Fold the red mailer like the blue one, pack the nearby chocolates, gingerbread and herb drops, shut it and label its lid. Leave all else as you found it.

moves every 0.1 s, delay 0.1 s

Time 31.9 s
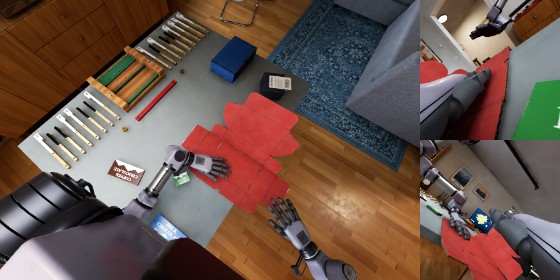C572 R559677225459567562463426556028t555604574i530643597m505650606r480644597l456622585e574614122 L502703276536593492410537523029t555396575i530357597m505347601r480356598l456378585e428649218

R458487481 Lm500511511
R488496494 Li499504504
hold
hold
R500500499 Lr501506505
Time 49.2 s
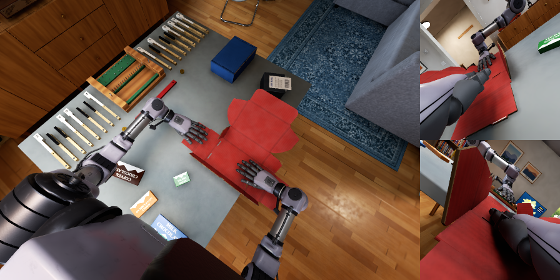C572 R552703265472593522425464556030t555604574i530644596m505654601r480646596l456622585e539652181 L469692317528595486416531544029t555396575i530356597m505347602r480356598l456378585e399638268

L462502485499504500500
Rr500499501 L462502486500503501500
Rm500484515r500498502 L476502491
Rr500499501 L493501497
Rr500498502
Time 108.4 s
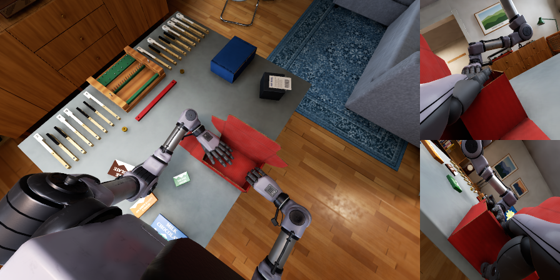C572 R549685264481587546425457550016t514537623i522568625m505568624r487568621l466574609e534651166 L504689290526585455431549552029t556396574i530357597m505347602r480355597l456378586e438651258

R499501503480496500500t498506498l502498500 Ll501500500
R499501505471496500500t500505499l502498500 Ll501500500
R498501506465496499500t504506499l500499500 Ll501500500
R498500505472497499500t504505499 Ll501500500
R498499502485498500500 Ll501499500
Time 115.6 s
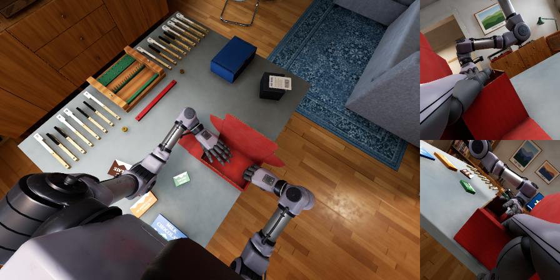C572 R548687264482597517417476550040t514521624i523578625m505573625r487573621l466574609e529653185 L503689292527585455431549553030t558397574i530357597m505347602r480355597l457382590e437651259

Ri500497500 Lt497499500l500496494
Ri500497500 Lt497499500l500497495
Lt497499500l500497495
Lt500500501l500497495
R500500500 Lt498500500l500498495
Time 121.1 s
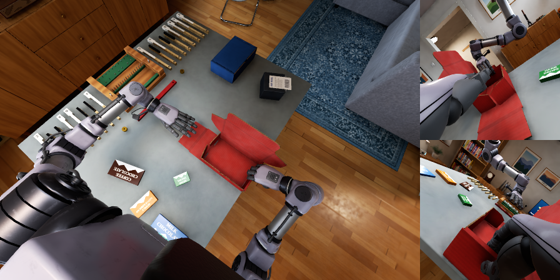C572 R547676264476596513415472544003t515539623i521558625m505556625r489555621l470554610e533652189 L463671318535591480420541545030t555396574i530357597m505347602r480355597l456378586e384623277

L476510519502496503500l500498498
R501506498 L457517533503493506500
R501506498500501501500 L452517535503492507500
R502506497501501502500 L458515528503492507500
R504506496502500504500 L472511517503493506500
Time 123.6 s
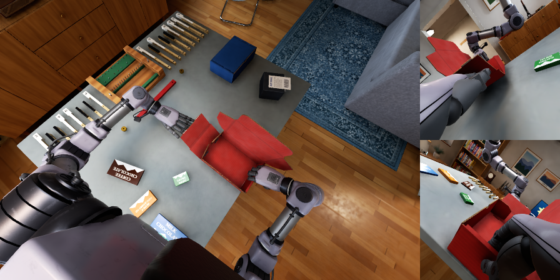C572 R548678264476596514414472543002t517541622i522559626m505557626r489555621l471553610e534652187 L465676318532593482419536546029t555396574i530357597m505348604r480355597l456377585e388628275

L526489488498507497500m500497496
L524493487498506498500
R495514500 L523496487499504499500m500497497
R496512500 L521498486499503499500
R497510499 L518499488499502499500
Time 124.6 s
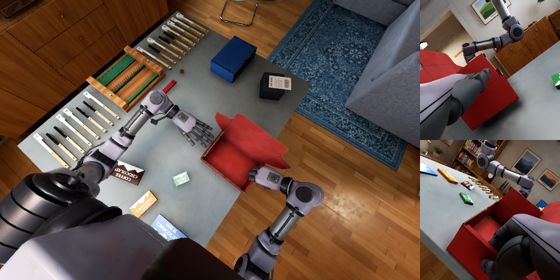C572 R548678264476596514414472544003t517541622i522559626m505557626r488555622l471554610e534652187 L482672310533591476426541553030t555396574i530357597m505346601r480355597l456377585e403639271

Lm500500501
L498500500m500499499
Lm500500501
hold
hold
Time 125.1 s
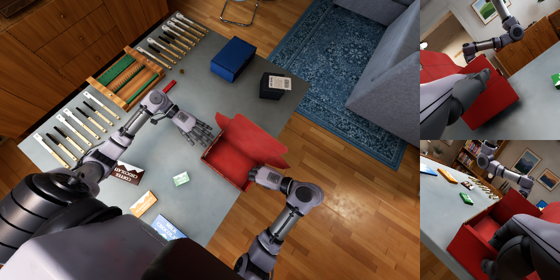C572 R548678264476596514414472544003t517541622i522559626m505557626r488555622l471554610e534652187 L482672310533591476426541553030t555396574i530357597m505345601r480355597l456377585e403639271

Lt501500500i500501500m500499499l500499498
Lt513509506i499506506m500504504r500501501
Lt523535522i498513512m500512510r501507507l500501500
Lt511565540i497527522m500527519r502514512l501505506
Lt474585544i497528520m500540519r503528519l502509510
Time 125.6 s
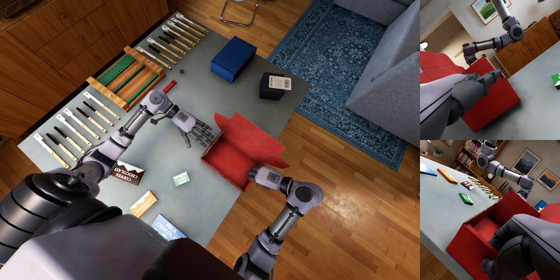C572 R548678264476596514414472544002t517541621i522560626m505557626r488556622l470555610e534652187 L481672310533591476426541553049t576430597i529371611m505360613r481363605l456380589e403639271

Lt445579528i498519512m500532512l504516514
Lt453551509i499512505m500518504r502516508
Lt471526498m500507501r501510504
Lt487511497r501510504l501503502
Lt493504498r501508503
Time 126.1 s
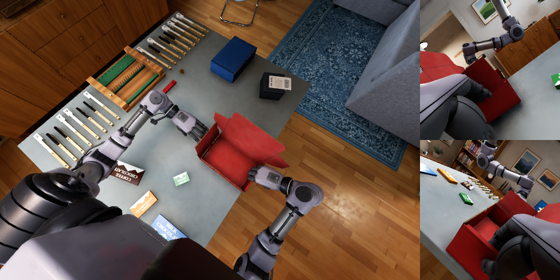C572 R548678264476596514414472544002t517541621i522560626m505557626r488556622l470555610e534652187 L481672310533591476426541553096t519511624i526398626m505394625r484392621l460398603e403639271

Lr500503501
L500499499499501499500t499498501i500498500m500503500r500502500l500502501
R497510499 L506492499496501495500
R496510500 L512485498493501490500
L516484496492501488500
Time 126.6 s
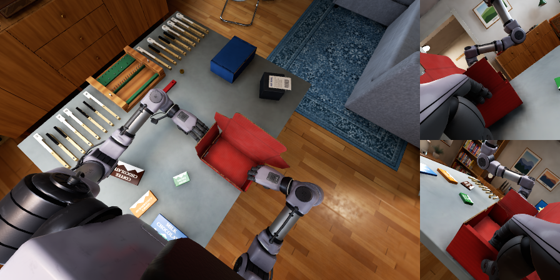C572 R548678264476596514414472544002t517541622i522560626m505557626r488556622l470554610e533652188 L484669309539587471429549552096t516510624i526398625m505397626r484397622l461400604e404639273

R496510500 L516489493492501490500t499496501i500502500m500502500l500499500
L517495490494500493500t499494501i500505500m500505500r500504499l500501501
L517500487497500496500l501502501
L516504486498500498500t500496501i500501500m500500499r500504500l501505502
R497510499 L517506486t500488501i500504501m500502500r501506500l501506503
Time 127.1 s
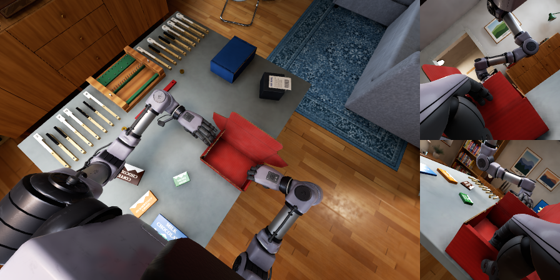C572 R548678264476596514414472544002t517541621i522560626m505557626r488556622l470555610e533652188 L494666304549579464436561547085t515504625i525405626m505403625r485401621l461403605e411643270

L516508486t501477501i499510501m500505500r501506500l501505503
L514509487t502466498i499516501m500508501
L512510489501500501500t502470495i499515499m500509500r500504500l501503501
L510511491502500502500t501479494i499515498m500511499
L508512493503500504500t498522500i500497498m500503500r501507500l501506501
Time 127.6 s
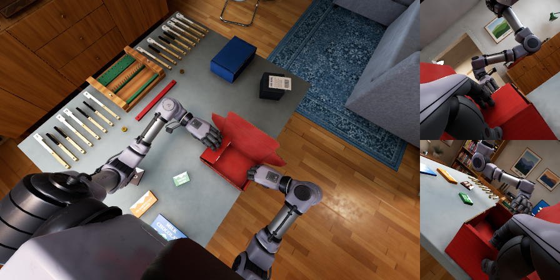C572 R547678265476596513414472544002t517541621i522560626m505557626r488556622l470555610e533652188 L500670299548580464436560548036t517469623i523421626m505415625r485409621l463409608e419647264

L509513491503500504500t498532501i501489499m500496500r500502500l501503501
L508511492t499536499i502484499m500493500r500498500
Lt500515499i501488499m500495500r500497500
Lt501500500i500497500m500497500
R498510498 Lt500494501i500502501l500499500
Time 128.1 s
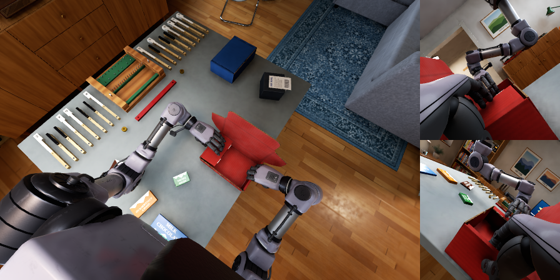C572 R547678265476596514414472544002t517541621i522560626m505557626r488556622l470555610e533652189 L503674297546582466434557549081t515503623i525406624m505409625r485410622l463412609e423649261

Lt500495501
Li500502500l500498499
L499504499501500502500t500497500i500504500m500503501r500503500l501505500
L501509499503500504500t500495500i500505500m500505501r500505500
L502512498505500506500i499506500m500505500r500505500
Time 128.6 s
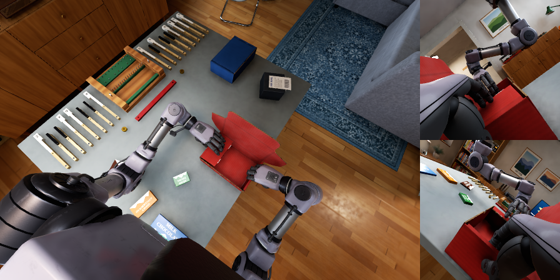C572 R547678265476596514414472544002t517541621i522560626m505557626r488556622l470555610e533652188 L503675297544584468433554550070t515495624i524411625m505409626r486412621l464415609e424649260

L503512498505500507500t500499500i500501500m500500499r500504500
L502511498505500508500t500494500i500503500m500500499
L501508498505500508500t500494500
L500505498505500508500t500493500i500505500m500503500r500501500l500502500
L499504499505500508500t500494500i500505501m500504501l501504500
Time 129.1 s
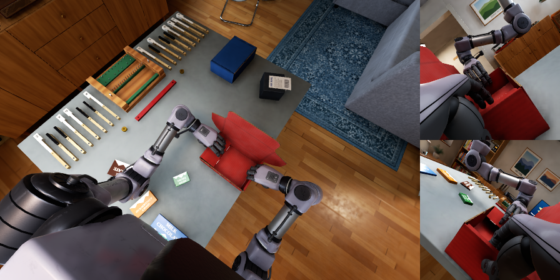C572 R547678265476596514414472544002t517541621i522560626m505557626r488556622l470555610e533652188 L504680297532591475426541554061t515489624i524414625m505412625r486416621l464416609e432651256

L500505499505499509500i500506500m500504500r500502500
L500504499505499509500t500495500i500505500m500504500r500501500l501503500
L500504498504499509500t500495500i500505500m500503500r500501500l501503500
L499504499504499509500t501495499i500505500m500503500r500501500l501503500
L499504499504498509500t501495499i500505500m500503500l501503500
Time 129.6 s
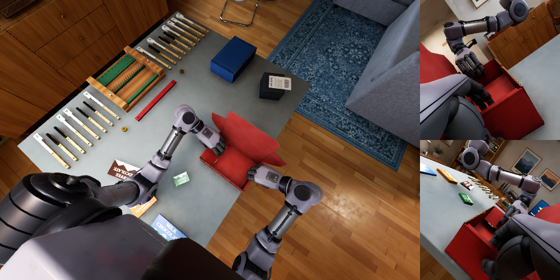C572 R547678265476596514414472544002t517541621i522560626m505557626r488556622l470555610e533652188 L503682297518597483421525555049t515483624i523420625m505418625r486418621l465422609e440652251

L499504499504498509500t501495499i500505500m500503500l501503500
L498503500503498509500t501495500m500503500r500501500
L498503500503499507500t501495500i500504500m500503500l501502500
L497504501502499505500t500495500i500504500m500503500l501503500
L497505501i500505500m500503500r500501500
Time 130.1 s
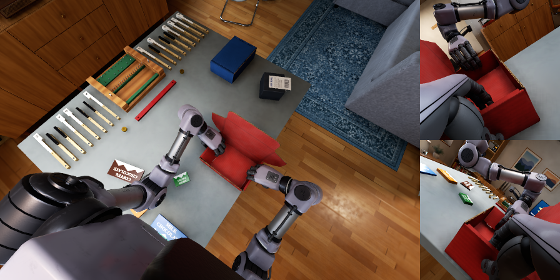C572 R547678265476596514414472544002t517542621i522560626m505557626r488556622l470555610e533652189 L503683298506599488417511554040t515478624i523425625m505422625r486419621l466426609e448652248

L497505502t500495499i500505499m500504500l501503500
L497505502t500494499i500505499r500501500
L497504502t500493499i500505499m500503500r500501500l500503500
Lt500494499i500505500m500503500l500501500
Lt500494499i500506500m500503500r500502500l500501500
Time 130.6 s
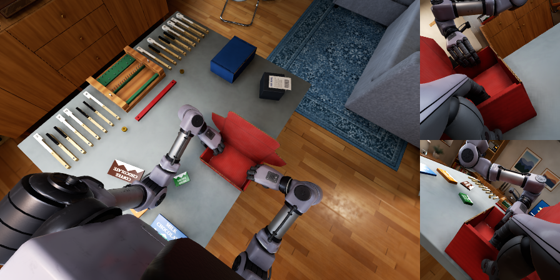C572 R547678265476596514414472544002t517541621i522560626m505557626r488556622l470555610e533652189 L502685298505599488416511554030t515473623i523429625m505426625r486420621l467429609e447652249

Lt500493498i500506499m500504499l499501500
Lt500491498i500507498m500504499r500502500
Lt501490498i500507499r500502500
Lt501489498i500507499m500503500r500502500l500501500
Lt501488497i500508498r500502500
Lt501486496i500509498m500505499r500502500
Lt501484496i500510498r500503500l500501500
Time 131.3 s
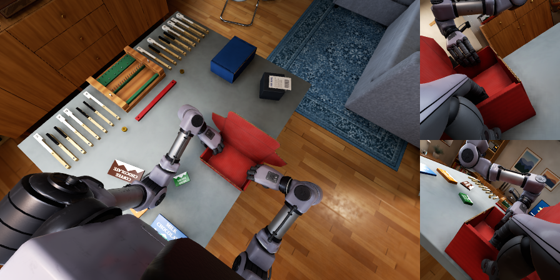C572 R547678265476596514414472544002t517541621i522560626m505557626r488556622l470555610e533652188 L502685299505599488416511554024t515471623i522433625m505431625r487424622l467430609e447652249

Lt502483495
L499501499500500498500t502482495i499511497m500505499r500503500
L498501499501500495500t502480494i499512497m500506499r500503500l500501500
L497502500502500488500t502479493i499512496m500506498r500503499
L495503499503499479500t502478493i499513496m500507498r500503499l500501500
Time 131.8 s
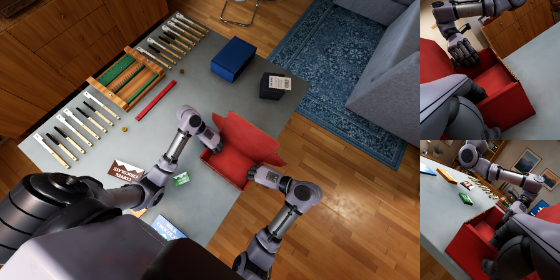C572 R547678265476596514414472544002t517541621i522560626m505557626r488556622l470555610e533652188 L501685299510599489417514554022t515470623i522434625m505432625r487428621l467431609e445652249

L493503499504499473500
L492503499504498470500t502478492i499515495m500508497r500502500
L493504500504498473500
L495504500503499480500t503478492i499517494m500509496r500502500l500503500
L497502499501499488500r500503500l500504500
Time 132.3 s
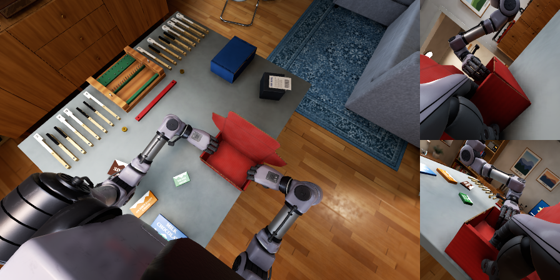C572 R547678265476596514414472544002t517542621i522560626m505557626r488556622l470555610e533652188 L500685299552585498430545555016t515465622i522435625m505433625r487430621l467428609e416649249

hold
L498502499500500496500t502478492i499516495r500504499l500504500
Lt502477491m500508497r500504499l500504500
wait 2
Lt502480493i499514496m500507497l500502500
L498502499499500497500t501486496i500511497m500505498r500503499
L499502499499501501500t500491498i500508498m500504498r500502500
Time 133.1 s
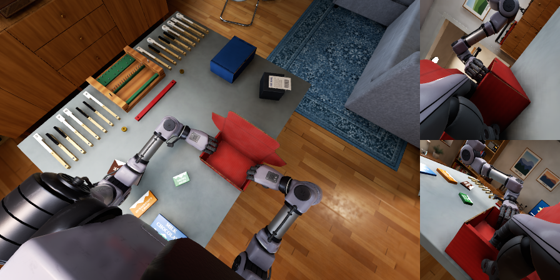C572 R547678265476596514414472544002t517542621i522560626m505557626r488556622l470555610e533652188 L500685299554584499430546555016t515466622i522435625m505434625r487431621l466427609e415649249

L500502499498501506500t500494499i500507498m500503498l500503500
L502501500496502514500t500496500i500506499
L504501500495502522500t501497500i500505499m500503499l500503500
L506502500495502530500t501498500i500505499
L506502500495501533500i500504499m500502500
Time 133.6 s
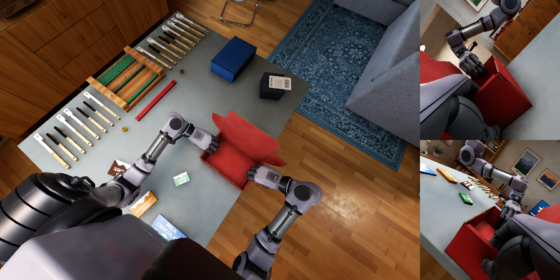C572 R547678265476596514414472544002t517542621i522560626m505557626r488556622l470555610e533652188 L500685299531595493422530555017t515467623i522435625m505434624r487432621l467430609e432652249

L504501499496500523500t501496499i500505499m500503500
L501501499498500511500i500504499m500502500
hold
hold
Lt501491498i500505499m500502500r500501500l500501500
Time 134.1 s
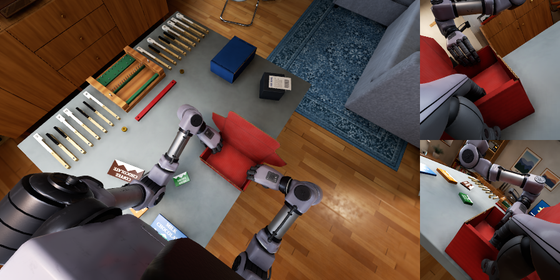C572 R547678265476596514414472544002t517542621i522560626m505557626r488556622l470555610e533652188 L501685299506599489417511554018t515468624i522436625m505435624r487433621l467430609e446652250

Lt502481493i500510497m500505498r500502500
L497501499500500497500t504470487i499516494m500508497r500504499l500502500
L496501499501500492500i499516494m500509497r500504499l500502500
L495502499502499483500r500504499l500502500
L495501498504499475500i499515494r500504499l500502500
L494501497504498471500t504474489m500507498l500502500
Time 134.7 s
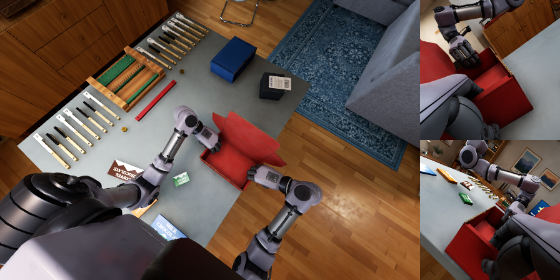C572 R547678265476596514414472544002t517542621i522560626m505557626r488556622l470555610e533652188 L500686300517598491418519554010t514464622i522440624m505438624r488436621l468432609e437652250

L495501497504498471500i499512496m500506498r500503499l500503500
L496501497503498476500r500502500
L496501498502499483500i500509498m500502499l500504499
L496502498500500488500t502472488l500504499
L496503498t501471487m500501499l500503500
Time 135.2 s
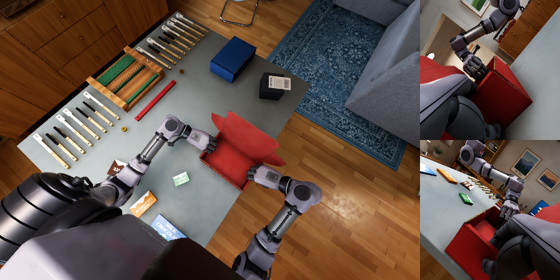C572 R547678265476596514414472544002t517542621i522560626m505558626r488556622l470556610e532652189 L500685300551586499428543555009t517466623i521443623m505442623r488438621l467430609e416650249

hold
hold
L497503499496507504500t500471488l500503500
L499504500494510514500
L501504501494510516500
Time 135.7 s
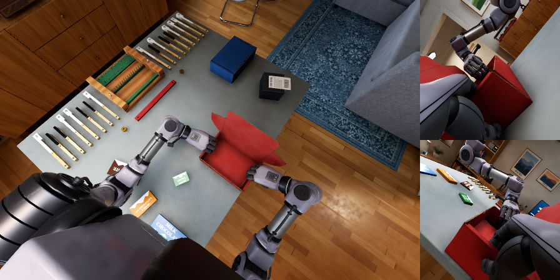C572 R547678265476596514414472544002t517542621i522560626m505558626r488556622l470556610e533652189 L500685300542591496426537556007t515463623i521443623m505441623r488438621l467430609e423651250

L502505500495508512500t503475489i500510496m500503499r500503499l500504500
L502507499497505509500i499512495m500505498l500502500
L502509498498503506500t504478490r500503499l500502500
L501511497l500502500
L501514497499501502500t505476488i499514494r500502500
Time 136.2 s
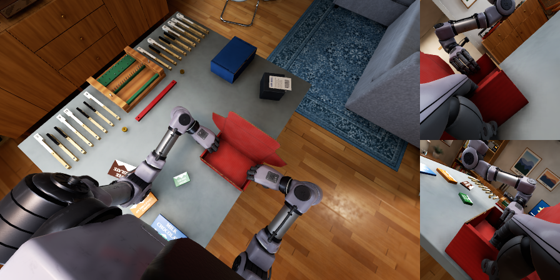C572 R547678265476596514414472544002t517542621i522560626m505557626r488556622l470555610e533652188 L499687300524597490425525561004t513459621i522441624m505440623r488439620l468433609e434652252

hold
Ll500502500
hold
hold
R499505498 L500507498
R500502499t502520491i499484494m500490496r500496498l501496499 L499502500t503483493i499511496m500504499
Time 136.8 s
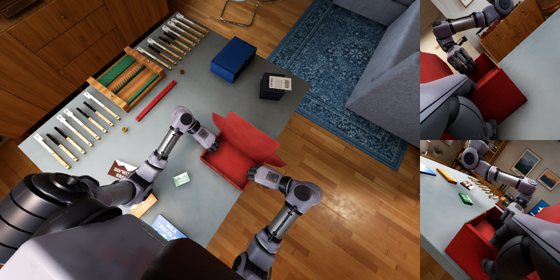C572 R547678265476596514414472544002t517542621i522560626m505557626r488556622l470555610e533652188 L499687301523597490425524562003t514458621i522440624m505439623r488439621l468434609e434652253

R500501500t501507498i500494499m500497499r500499500l500499500 L499502500t501494498i500504499m500502500r500501500l500501500
Rt500499500i500501500m500500499r500501500l500501500 L500502500t500501500i500501500m500500499r500500499l500499500
Rm500500499 Li500500499r500499500
Ri500500499m500500499l500501500 Li500500499m500499500r500499500l500499500
Rt500499500i500500499m500501500r500501500l500501500 Lt500500499i500499500m500499500r500499500l500499500
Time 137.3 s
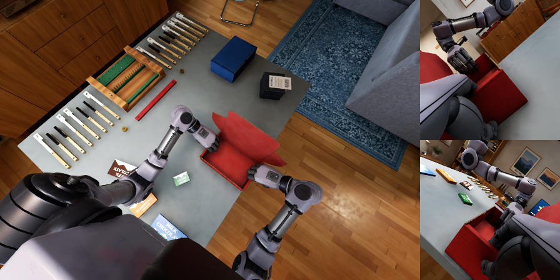C572 R547678265476596513415472544006t517539622i522562626m505559626r488558622l470557611e533652189 L499686301523597489425524561007t514460621i522438624m505438623r488438621l468433609e434652253

Rt500498500i500502500m500503500r500503500l500501499 Lt500502500i500497500m500497500r500497500l499497500
Rt499491501i501506499m500508499r499508499l499505499 Lt500511502i501492501m500493501r499493500l499494500
Rt498486502i501507499m500508499r499509499l498509499 Lt501518503i501488501m500490501r499491500l498493500
Rt499490502i500504499m500505499l499506500 Li501492501l498492500
Rt499496501i500501500m500501500l499507500 Lt501511502i500497500m500497501
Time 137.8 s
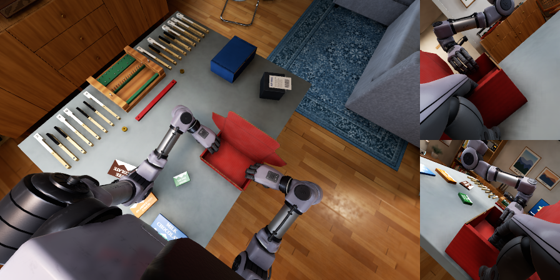C572 R547678265476596513415472545026t515527623i522569625m505568625r487567621l468565609e533652189 L499687301523597489425525561029t515472622i523427625m505428624r487429621l466424610e434652253

Ri500499500l499504500 Lt500510502m500499501l500501500
Lt500511502l501504500
Rt500500501 Lt500512502r500499501
Lt500512502
Ri500499500 Lt500513502
Lt500513502
Lt500514502
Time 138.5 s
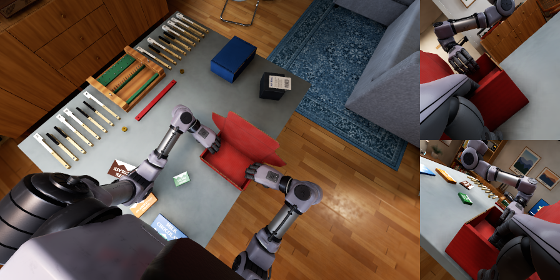C572 R547678265476596513415472545026t515527625i522567625m505567625r487568621l467569609e533652189 L500686301523597489425525561034t515476624i523427625m505427625r487427622l466426610e434652254

L498504500
R499500500 Lt500514502
hold
Lt499515501
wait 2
R499490500501506501500 L498490499496497502500t499516501
R499480500502512503500 L499476498493494504500t499516500
R500475499503513504500 L500467499493494503500t500503500
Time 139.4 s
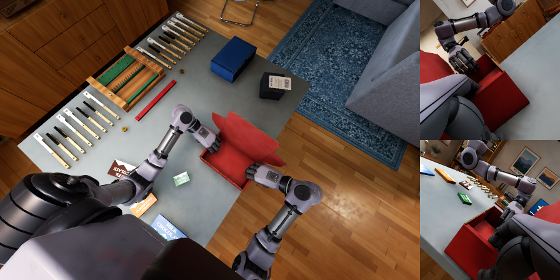C572 R547675265475596515418471549026t515527625i522567625m505567625r487568621l467569609e533653186 L499683300521597487423525558046t515489626i523427625m505427625r487427622l466426610e434651255

R501477498503511505500 L501468500495496502500t500491499
R504477494504510506500 L497472503t500489499
R508478488506509507500 L493478505t500492499
R514479478507507507500t500499500 L491487507502502503500
R519480471508506508500 L491496508504503505500
